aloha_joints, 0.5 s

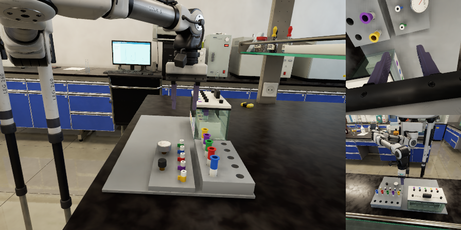R joints 45 105 -89 110 105 -85 -43, 695 94 145, 0 1 -100, -95 -30 0, 49. Torso joints 657. Base. Camera 845 -494 302, -29 91 -30, 95 31 4
[0.783, 1.840, -1.548, 1.920, 1.837, -1.491, -0.743, 0.44, 0.657, 0.000, 0.000, 0.000]

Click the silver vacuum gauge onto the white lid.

[0.994, 1.770, -1.641, 2.071, 1.722, -1.411, -0.816, 0.44, 0.657, 0.000, 0.000, 0.000]
